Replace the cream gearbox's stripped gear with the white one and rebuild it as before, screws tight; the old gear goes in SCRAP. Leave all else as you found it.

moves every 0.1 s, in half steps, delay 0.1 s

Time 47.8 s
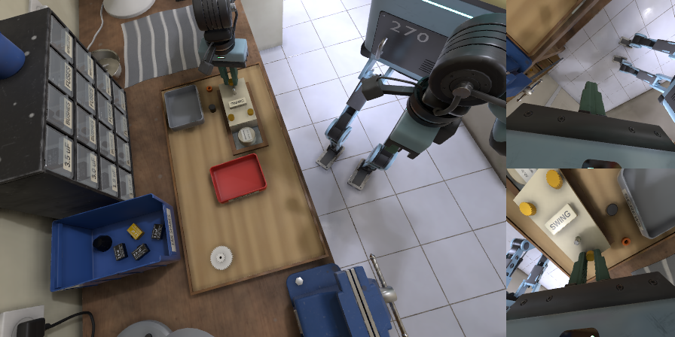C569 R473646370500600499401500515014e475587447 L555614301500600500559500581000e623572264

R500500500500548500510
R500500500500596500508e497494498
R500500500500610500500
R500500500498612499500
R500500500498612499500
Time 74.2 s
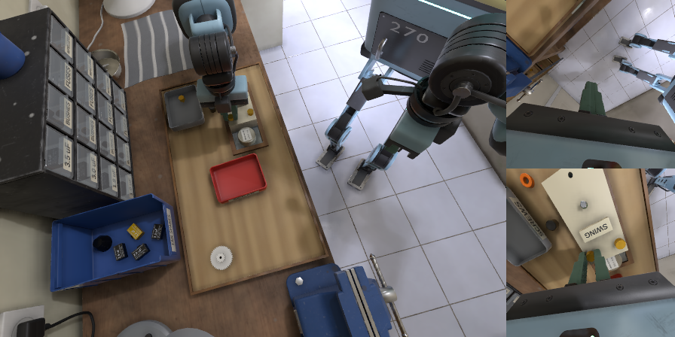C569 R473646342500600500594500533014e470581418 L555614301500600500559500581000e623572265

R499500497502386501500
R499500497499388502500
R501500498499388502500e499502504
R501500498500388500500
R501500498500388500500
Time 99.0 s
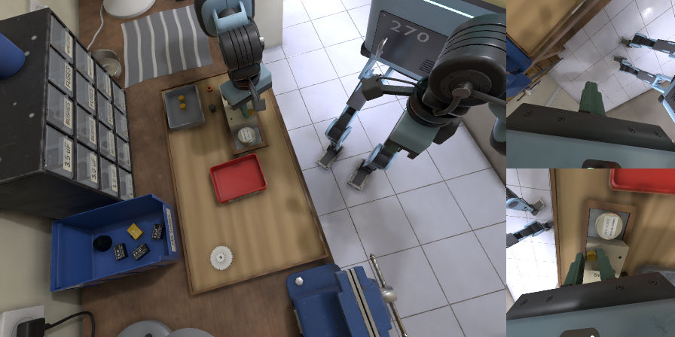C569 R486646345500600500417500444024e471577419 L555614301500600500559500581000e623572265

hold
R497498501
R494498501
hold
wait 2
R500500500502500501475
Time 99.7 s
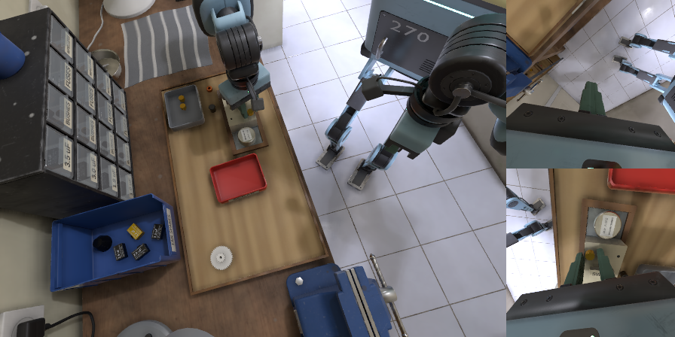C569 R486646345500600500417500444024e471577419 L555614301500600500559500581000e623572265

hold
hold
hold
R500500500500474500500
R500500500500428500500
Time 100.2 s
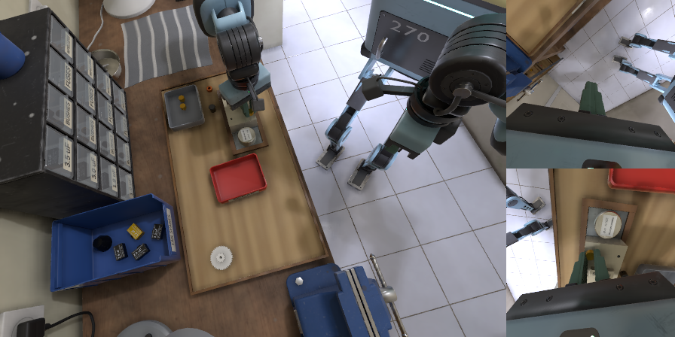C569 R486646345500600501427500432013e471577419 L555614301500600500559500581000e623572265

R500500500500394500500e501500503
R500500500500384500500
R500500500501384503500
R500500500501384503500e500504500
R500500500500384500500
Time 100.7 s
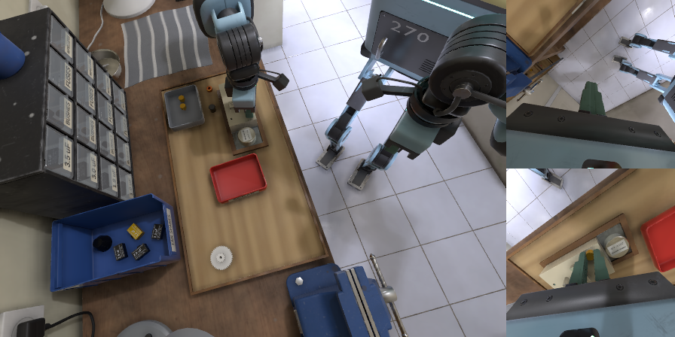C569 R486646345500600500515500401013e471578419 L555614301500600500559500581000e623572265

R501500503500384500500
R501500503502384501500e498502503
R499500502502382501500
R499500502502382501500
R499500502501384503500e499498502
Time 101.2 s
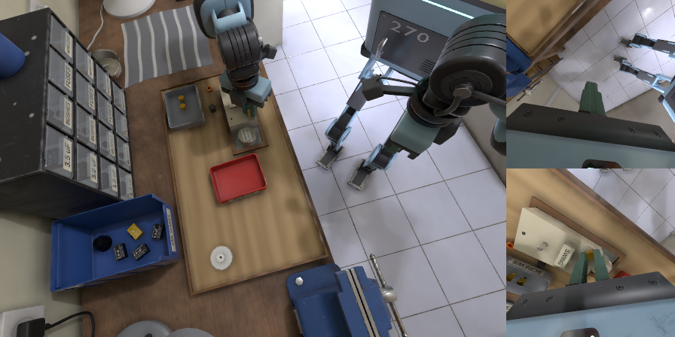C569 R486646345500600500598500481013e470580419 L555614301500600500559500581000e623572265

R499500502501384503500
R499500502501384503500
R498500503501384503500
R498500503501384503500e500500500
R498500503499382504500
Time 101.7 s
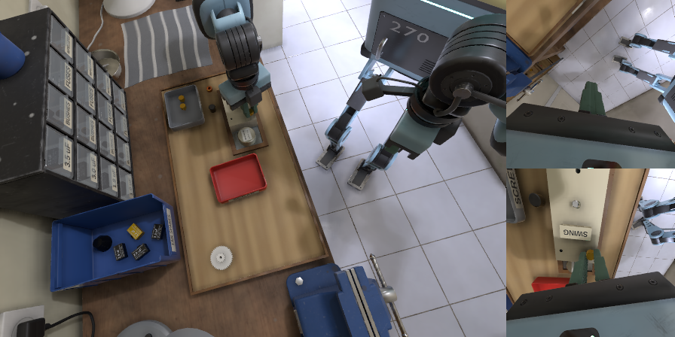C569 R486646345502600500570499572013e470581420 L555614301500600500559500581000e623572265

R496500502499382504500
R496500502501384503500e500498500
R496500502501384503500
R496500502501384503500
R494500501499384502500
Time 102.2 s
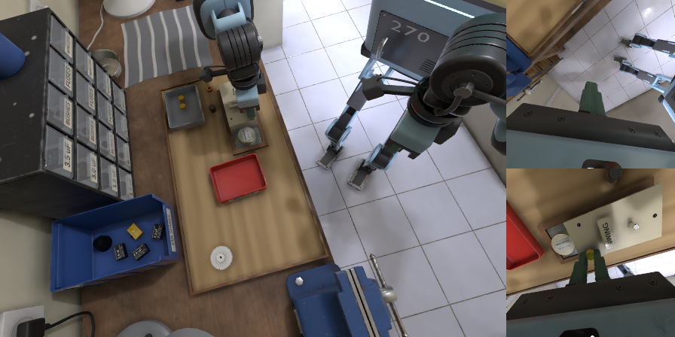C569 R486646345501600500456500590013e470582420 L555614301500600500559500581000e623572265

R496500499499384502500e500500500
R496500499499384502500
R496500499499384502500
R496500499499384502500e500502500
R497500498499410502500
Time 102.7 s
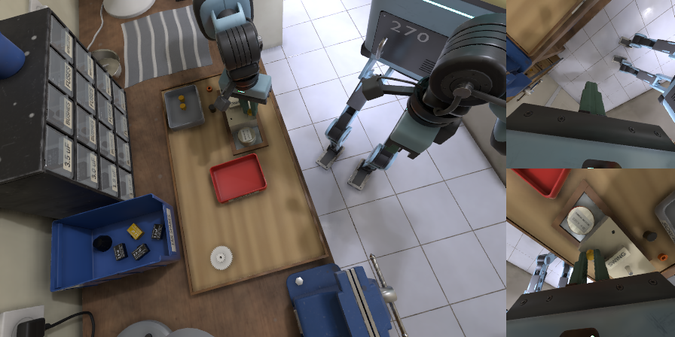C569 R486646345501600501400501504013e470582420 L555614301500600500559500581000e623572265

R497500498499456502500
hold
hold
R497500498499548502510
R497500498499596502509e501492498
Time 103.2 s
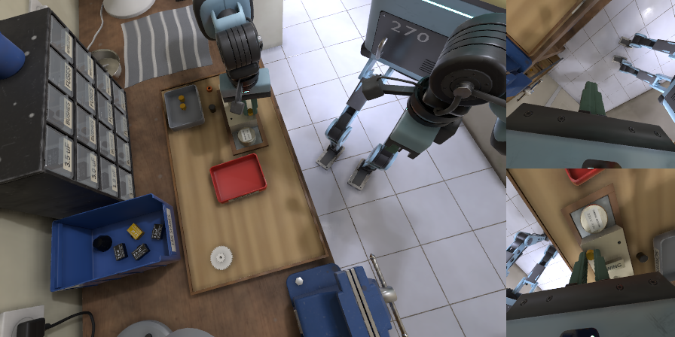C569 R486646345500600500401500517022e470583420 L555614301500600500559500581000e623572265

R498502499500614500500
R501500498498612499500
R501500498498612499500
R500500500498612499500e501494498
R500500500498612499500
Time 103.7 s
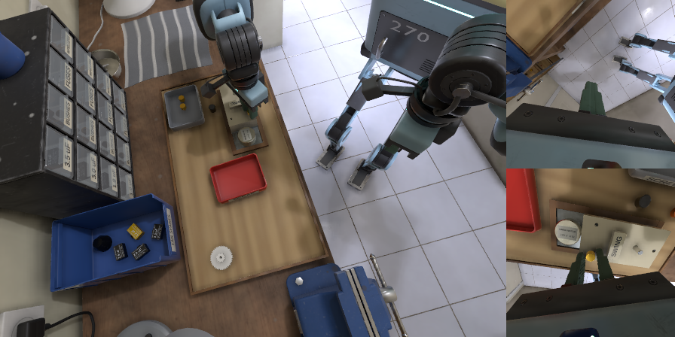C569 R486646345500600500458500591022e470582420 L555614301500600500559500581000e623572265

R500498500498612499500
R499500502501612498500e500496500
R500502500501612498500
R500500500498612499500
R500498500497612501500e502490501
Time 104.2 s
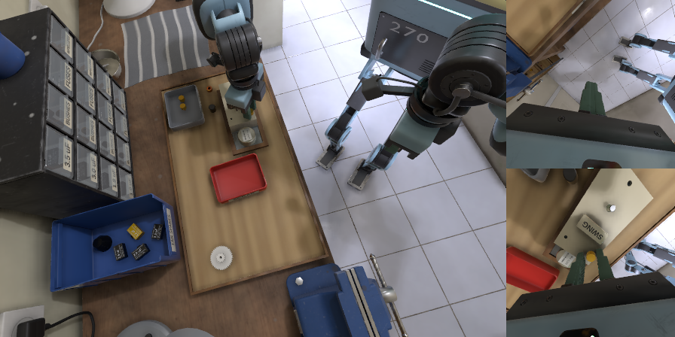C569 R486646345500600500567500574022e470581420 L555614301500600500559500581000e623572265

R500500500500612500500
R501500498500612500500
R500502500498612499500
R500498500498612499500e500492500
R500500500499612497500
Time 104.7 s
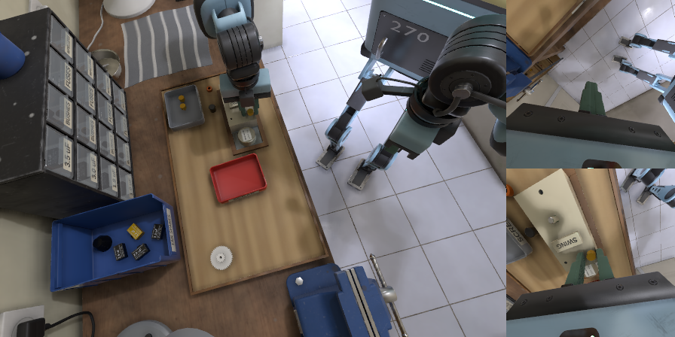C569 R486646345500600500597500477022e470579420 L555614301500600500559500581000e623572265

R500500500498614499500
R500500500500614500500e499496497
R500500500500612500500
R500500500500612500500e499494497
R499500502498612499500
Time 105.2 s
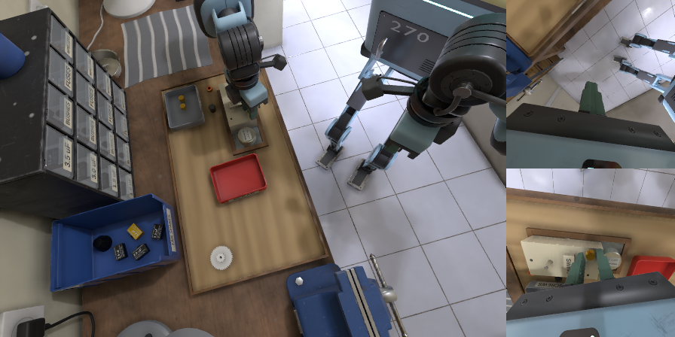C569 R486646345499600500526500403022e471579419 L555614301500600500559500581000e623572265

R500500500498612499500e501494498
R500500500499612497500
R500498500498612499500e501490498 Le498498499
R502502501500612500500
R500500500501610498500
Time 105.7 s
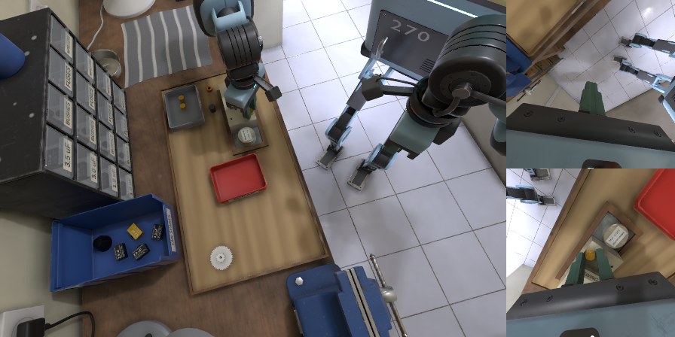C569 R486646345500600500428500431022e471577419 L555614301500600500559500581000e623571265

R500500500499578497500
R500500500498532499500
hold
hold
R500500500502452501490e501496498
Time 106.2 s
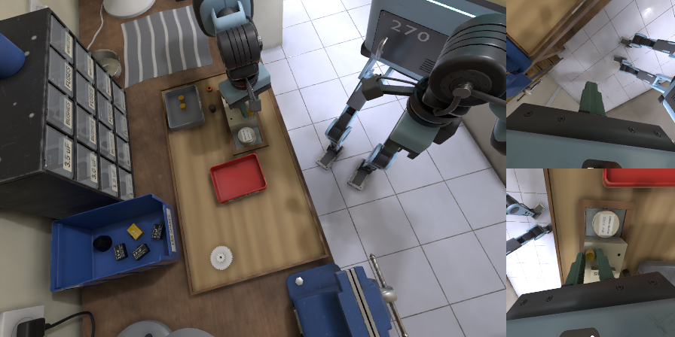C569 R486646345500600500416500446022e471577419 L555614301500600500559500581000e623571265

R500500500502406501500
R500500500502390501500
R500500500500388500500e500504500
R500500500500388500500
R500500500499388502500
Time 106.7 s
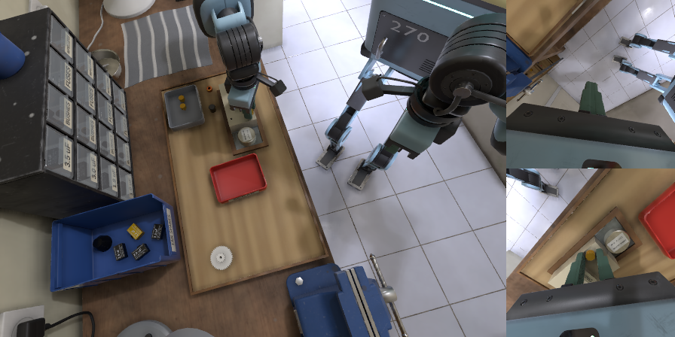C569 R486646345500600500494500400015e471578419 L555614301500600500559500581000e623571265

R500500500501388503495e497504501
R500500500502388501500
R500500500502386501500e498500499
R499500502500386500500
R499500502502388501500
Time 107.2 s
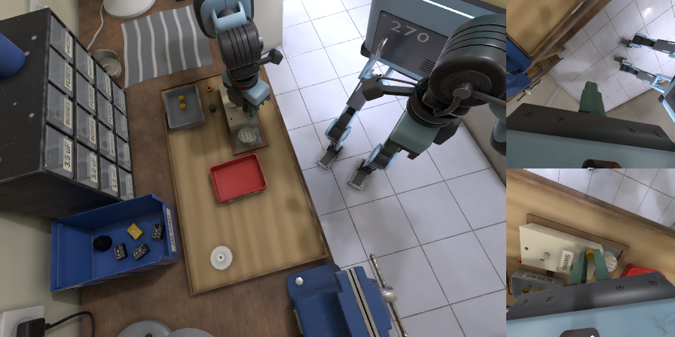C569 R486646345500600500585500447014e470579420 L555614301500600500559500581000e623572265

R499500502501388503500e500500500
R499500502501388503500
R499500502502388501500
R499500502502388501500e499504502
R498500503502388501500
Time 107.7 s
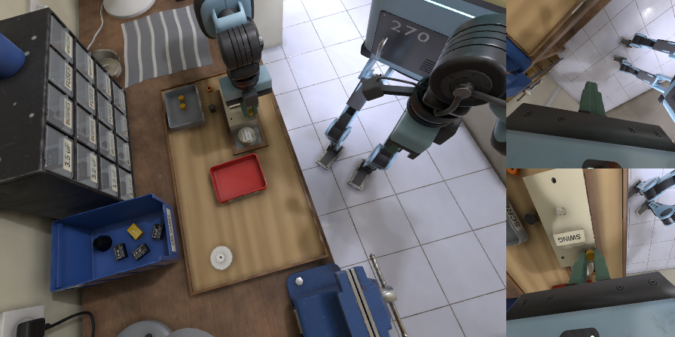C569 R486646345500600500587500549014e470580420 L555614301500600500559500581000e623572265

R496500502501388503500
R496500502501388503500e500500500
R497500501502388501500
R497500501502388501500
R497500501501388503500e500502500
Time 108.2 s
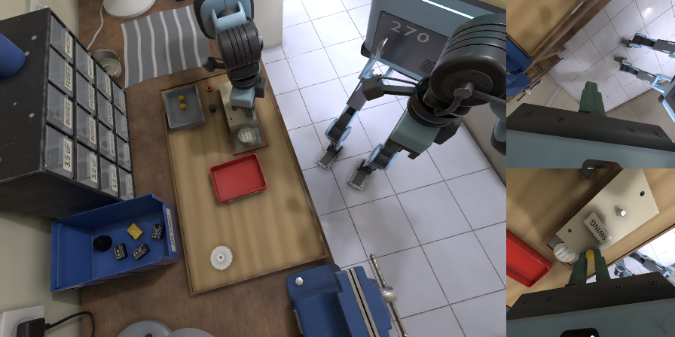C569 R486646345501600500499500600014e470582420 L555614301500600500559500581000e623572265

R497500501499388502500
R497500501501388503500
R496500499502388501500e499500502
R496500499502388501500
R497500498501388503500
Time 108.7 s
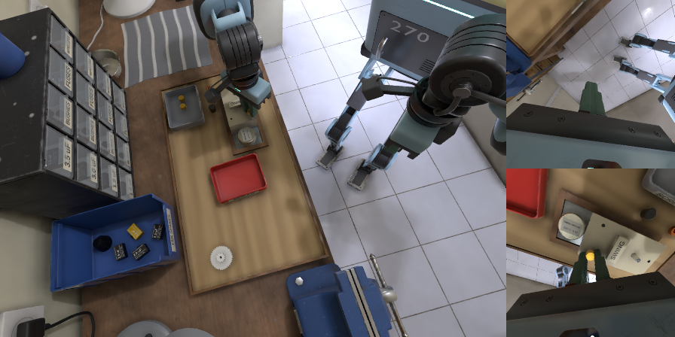C569 R486646345501600501408500538014e470582420 L555614301500600500559500581000e623572265

R498500499499390502500e500502500
R498500499499422502500
R498500499500466500500
hold
hold
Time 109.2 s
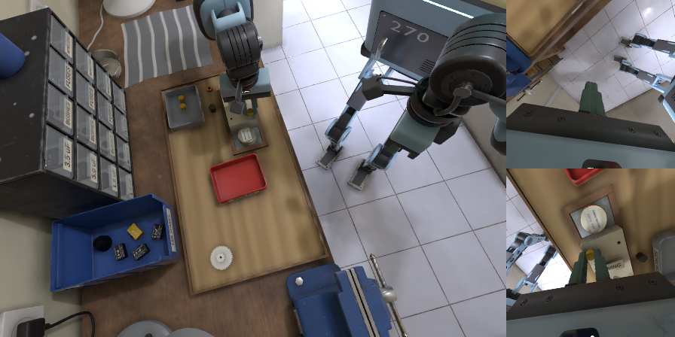C569 R486646345501600500400501492014e470583420 L555614301500600500559500581000e623572265

R498500499500548500510
R498500499500596500508e501492498
R498500499500614500500
R500500500498614499500
R502502501498612499500
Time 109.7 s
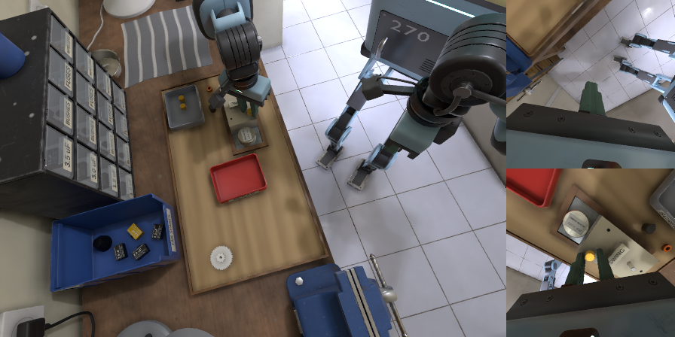C569 R486646345500600500424500565022e470582420 L555614301500600500559500581000e623571265

R500500500498612499500e501494498
R500500500500612500500
R501500498500612500500
R501500498498612499500e501492498
R500500500498612499500
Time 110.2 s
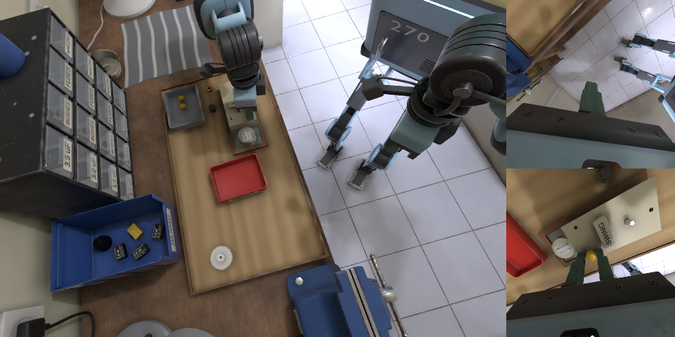C569 R486646345500600500531500595022e470581420 L555614301500600500559500581000e623571265

R499500502498612499500
R500500500498612499500
R500500500498612499500e501492498
R500500500499614497500
R500498500498614499500
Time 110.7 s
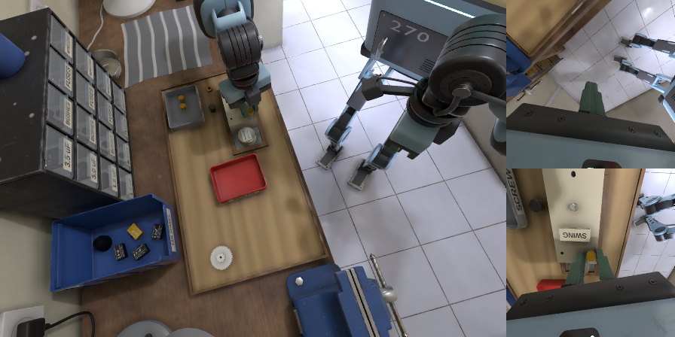C569 R486646345500600499596500529022e470580420 L555614301500600500559500581000e623571265

R500500500500612500500e499494497
R500500500500612500500
R500500500498612499500
R500500500498612499500e500494500
R500500500499612497500
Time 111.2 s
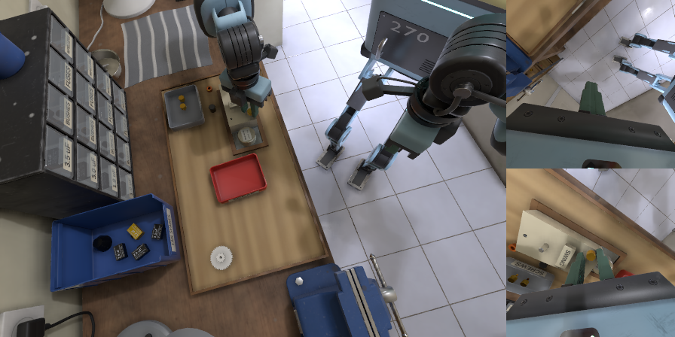C569 R486646345500600500572500430022e470579420 L555614301500600500559500581000e623571265

R498500499501612498500
R500502500500612500500e499494497
R500500500500612500500
R500498500498612499500
R500500500498612499500e501494498 Le498500499
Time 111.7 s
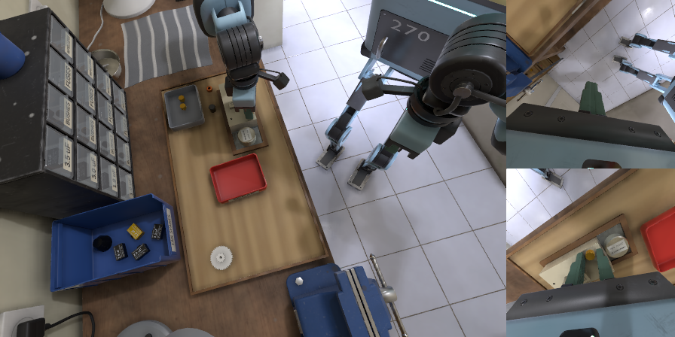C569 R486646345500600500463500407022e471578419 L555614301500600500559500581000e623571265

R500500500498612499500
R502500501501612498500
R500500500501578498500e501496498
R500500500500532500500
hold
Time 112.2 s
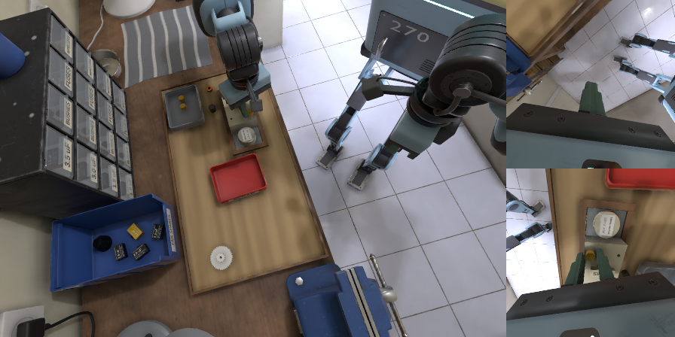C569 R486646345500600501413500450022e471577419 L555614301500600500559500581000e623572265

hold
R500500500500452500490
R500500500500406500500e500502500
R498500499500390500500
R498500499502388501496
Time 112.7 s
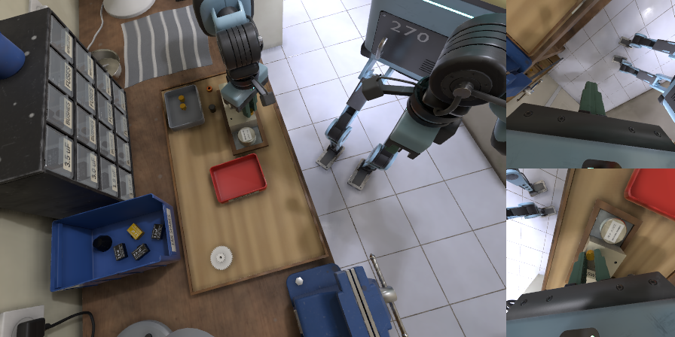C569 R486645345500600500453500412014e471577419 L555614301500600500559500581000e623571265

R500500500501388503496e499506502
R500500500499386502500
R500500500500386500500e499504502
R500500500502388501500
R500500500502388501500e498502499
